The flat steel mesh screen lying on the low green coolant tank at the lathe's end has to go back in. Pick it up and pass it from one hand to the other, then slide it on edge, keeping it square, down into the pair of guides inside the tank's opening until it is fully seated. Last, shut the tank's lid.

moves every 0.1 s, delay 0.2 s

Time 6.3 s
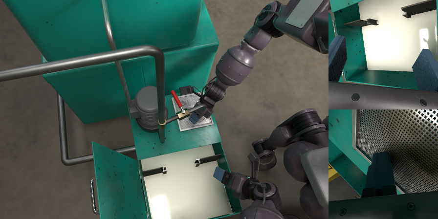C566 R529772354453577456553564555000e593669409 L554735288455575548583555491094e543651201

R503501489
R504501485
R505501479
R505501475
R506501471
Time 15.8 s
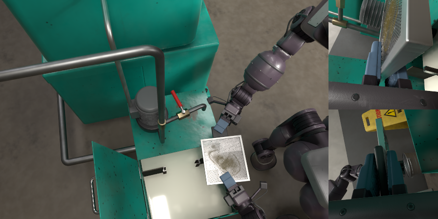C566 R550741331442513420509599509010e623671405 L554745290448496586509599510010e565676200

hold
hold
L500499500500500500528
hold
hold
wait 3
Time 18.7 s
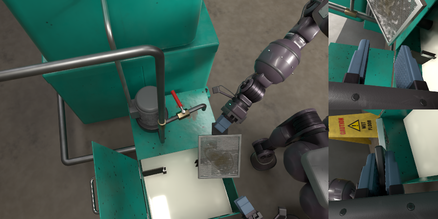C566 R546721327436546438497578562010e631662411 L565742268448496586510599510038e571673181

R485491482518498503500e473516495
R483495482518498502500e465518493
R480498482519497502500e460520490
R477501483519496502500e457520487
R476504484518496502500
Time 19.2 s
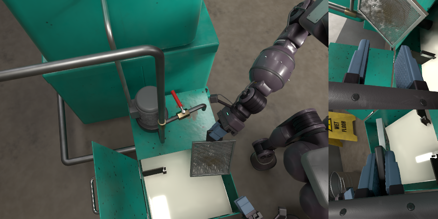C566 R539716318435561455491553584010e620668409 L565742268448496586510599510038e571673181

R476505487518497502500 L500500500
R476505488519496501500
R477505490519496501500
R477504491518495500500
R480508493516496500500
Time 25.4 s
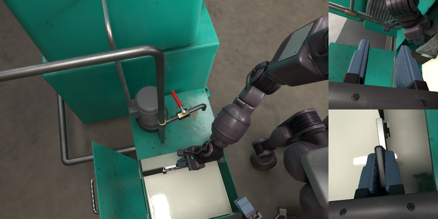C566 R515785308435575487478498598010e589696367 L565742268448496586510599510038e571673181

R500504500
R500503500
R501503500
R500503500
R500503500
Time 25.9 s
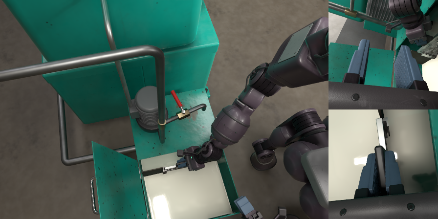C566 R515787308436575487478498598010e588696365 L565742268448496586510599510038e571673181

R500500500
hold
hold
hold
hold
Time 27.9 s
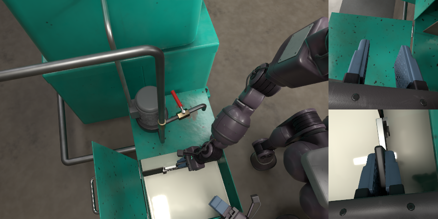C566 R515787308435575487478498598010e588696365 L538736266423502564506600505038e567669181

L452485489496481496500e491491499
L453485488496481494500e491491500
L455484487496482493500e491490499
L456481486496482492500e490489499
L459482487497482490500
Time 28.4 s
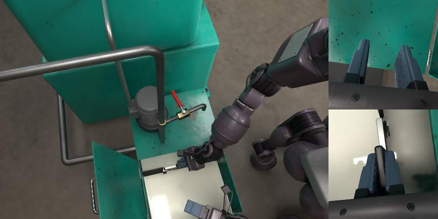C566 R515787308435575487478498598010e589696365 L514730261407512535513599499038e563666181

L462481488498483489500
L466480489499485488500
L469479490500487487500e491488498
L473479493501489486500e492488498
L477478495502490485500e492488499
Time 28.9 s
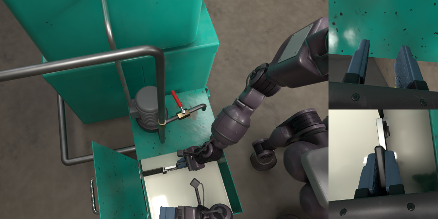C566 R515787308435575487478498598010e589696365 L495720255405530507530595501038e557660181

L480477498503492485500e491487499
L482476501504494484500e492488499
L486476504505496484500e492488499
L489473506506498485500e492487499
L492473507506499486500e493487499
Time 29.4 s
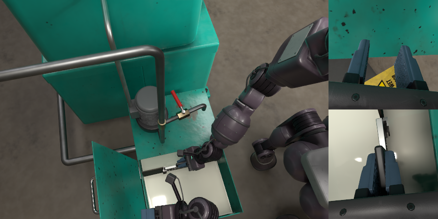C566 R515787308435575487478498598010e589696365 L484709253416554496554584511038e553654180

L493473508507501487500e494488499
L495472511507502488500e494489499
L498472512507503489500e494490499
L499472512507504490500e495490499
L499472511507505491500e496490498
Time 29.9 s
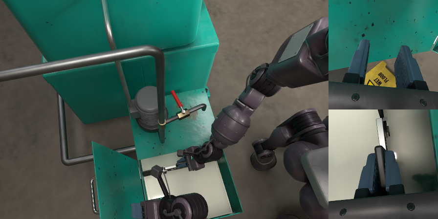C566 R515787308435575487478498598010e588696365 L480695258431572504571567519038e550647180

L501474511507505492500e496491499
L502476511507505493500e496493499
L502477510506505494500e497493499
L502479508505505495500
L502483507505504496500
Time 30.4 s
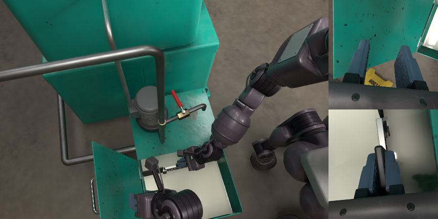C566 R515787308435575487478498598010e589696365 L480681264443580518582554521038e548643179

L502487506504503497500
L502490504503502498500
L501492503
L501496501501501499500
hold
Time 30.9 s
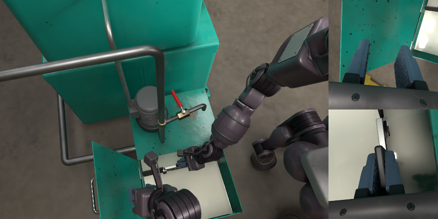C566 R515787308435575487478498598010e589696365 L481674267449582527586547519038e546640179

hold
hold
R500500499500500500518 L488499497
L476497494
L462493491
L454493490
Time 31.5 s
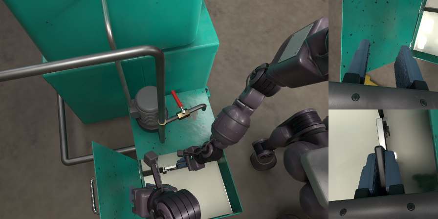C566 R515787308435575487478498598010e589696365 L480673266450582527586547519038e546639179

L448494488
L447499488500500499500
L447505488500500498500
R500499501 L449512489501499496500
R501491500 L462524492502499493500
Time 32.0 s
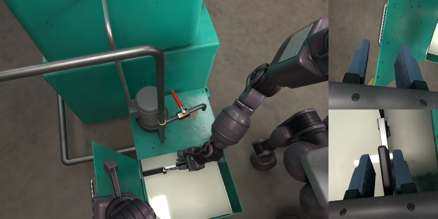C566 R515787308435575487478498598028e589696365 L457671261450582528587546519038e541635187

R503481499 L479533495502500489500
R507474499500498500500 L498534501503500486500
R511471501500496499500 L511527506503500485500
R519466505500491498500 L519515511503500485500
R528464510501487498500 L523506513503500485500
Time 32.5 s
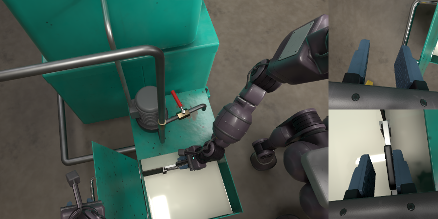C566 R517780308436575486477498597028e589695370 L442683258463588530593532520038e535635204

R535469519501485498500 L524502515503500485500
R537478527500484497500 L524502515503500485500
R537485535500484497500 L522502514503500485500
R537489538500485497500 L520503513503500486500
R538491540500486497500 L519503513503500487500
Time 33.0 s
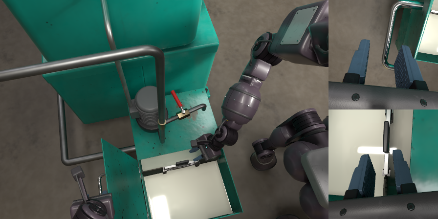C566 R531765315443578474458499591028e591683392 L452687264487593535598506521037e535636208

R537492540500485497500 L518504512503500488500e499501506
R537492540501485497500 L516506507503500489500e499501506
R537492539501485498500 L512508503502500490500e500501508
R536492538500486498500 L510511501502500490500e500503511
R534493535500487497500 L508512500502500490500
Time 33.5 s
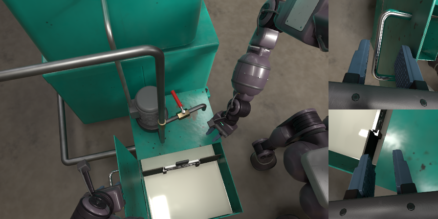C566 R550760334455581461436501577028e594665413 L462688269507591540596483521037e535637212

R526494527500490498500 L507512498502500491500
R518495519500493499500 L506509499502500493500
R510498510
L501503500
L500501500
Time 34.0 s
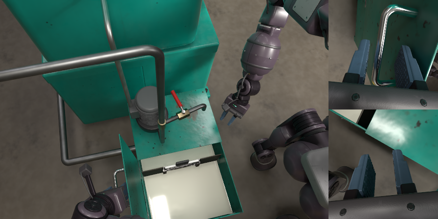C566 R565757350467582454422503562028e599651422 L466693269522588543592467520038e535638218

hold
R500500500
L500500500500500500495
hold
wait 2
L500500500500500500495
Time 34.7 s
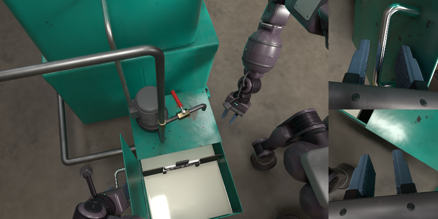C566 R566756351467582454422503562028e599650423 L466694269522587544592466520037e535638218

hold
L500500500500500500495
hold
L500500500500500500495
hold
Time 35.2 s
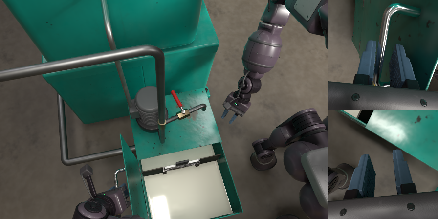C566 R566756351467582454422503562028e599650423 L466694269523587544592466520022e535638218

L500500500500500500495
hold
L500499500500500500496
L500500500
L500500500500500500497
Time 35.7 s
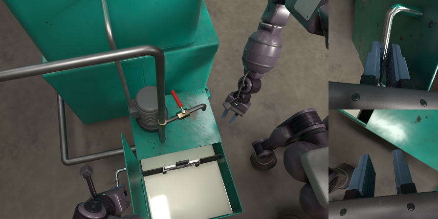C566 R566756351467582454422503562028e599650423 L466694269523587544592466520010e535638218

hold
L505500501499499501500
L515499504499499503500
L526499506498499504500
L534500508498499505500
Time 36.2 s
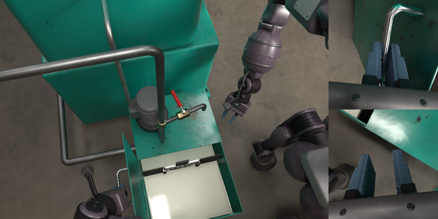C566 R566756351467582454422503562028e599650423 L467694270522588543592467520010e535639217

L539501509499499506500
L545504510499499507500e518517462
L551507512499499508500
L554510513498499509500
L555514513498499509500
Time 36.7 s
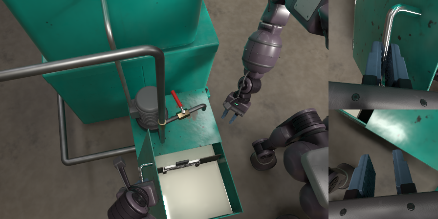C566 R566756351467582454422503562028e599650423 L486694274511591540596479520010e543648198

L553518512498499510500
L552521512499499510500
L550525511499499509500
L548528511498499509500
L546532510498499510500
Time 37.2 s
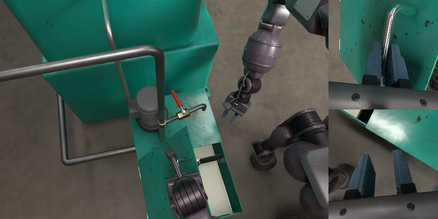C566 R566756351467582454422503562028e599650423 L513702280495593537598497521010e553657186

L544535510498499510500e523525500
L541538509498499510500
L538540508498499510500
L535543508498499510500
L532545507498499510500
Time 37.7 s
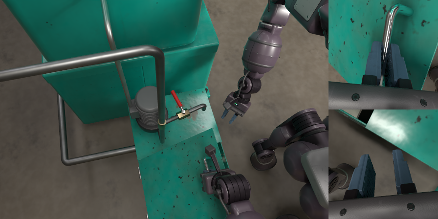C566 R566756351467582454422503562028e599650423 L537719285479592533597514520010e565670185

L528547506498499510500
L525549506498499510500e531523512
L521549505498499509500e529521513
L516547504498499509500e527519514
L512542502499499508500e524517514
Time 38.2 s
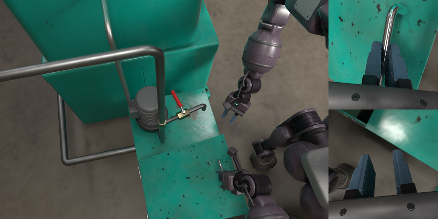C566 R566756351467582454422503562028e599650423 L553743288464588530593532519010e581684190

L509537502499499508500e521513514
L506530501499499506500
L504523501499499504500
L502516500500499503500
L501512500500499502500
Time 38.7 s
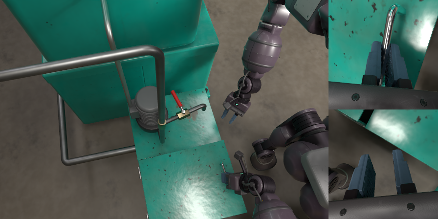C566 R566756351467582454422503562028e599650423 L559763290453584528588544518010e592692197

L501510500500499502500
L501510500
L500509500500499501500
L500506500
hold
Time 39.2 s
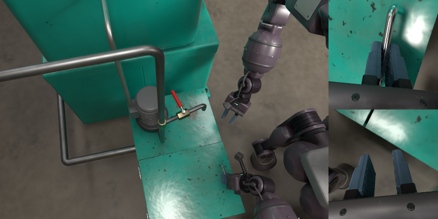C566 R566757351467582454422504562028e599650422 L560769290450582527587547518010e596694200

hold
L500499499500499500524
L499500499
hold
hold
L501501500
